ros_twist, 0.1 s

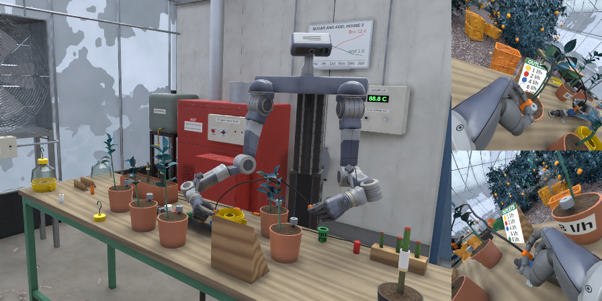R 491 -243 92, 5 95 -32, 100 -2 7, 2, tips 18 34 106, 21 57 108, 6 45 62, -11 43 56, -22 42 50. L 506 137 183, -8 -89 -44, -100 9 0, 1, tips 19 -35 106, 18 -57 108, 6 -45 63, -10 -43 56, -22 -42 50. Base. Camera 1804 373 624, -90 -40 -18, -41 91 3

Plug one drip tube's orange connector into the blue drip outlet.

right_twist: {linear: {x: -0.007, y: -0.002, z: 0.001}, angular: {x: 0.00, y: 0.53, z: 0.00}}
right_gripper: {position: 0.001}
right_thumb: {thumb_x: 0.000, thumb_y: 0.000, thumb_z: 0.000}
right_index: {index_x: 0.000, index_y: 0.000, index_z: 0.000}
right_middle: {middle_x: 0.000, middle_y: 0.000, middle_z: 0.000}
right_ring: {ring_x: 0.000, ring_y: 0.000, ring_z: 0.000}
right_little: {little_x: 0.000, little_y: 0.000, little_z: 0.000}
left_twist: {linear: {x: 0.000, y: 0.000, z: 0.000}, angular: {x: 0.00, y: 0.00, z: 0.00}}
left_gripper: {position: 0.000}
left_thumb: {thumb_x: 0.000, thumb_y: 0.000, thumb_z: 0.000}
left_index: {index_x: 0.000, index_y: 0.000, index_z: 0.000}
left_middle: {middle_x: 0.000, middle_y: 0.000, middle_z: 0.000}
left_ring: {ring_x: 0.000, ring_y: 0.000, ring_z: 0.000}
left_little: {little_x: 0.000, little_y: 0.000, little_z: 0.000}
cmd_vel: {linear: {x: 0.000, y: 0.000}, angular: {z: 0.00}}
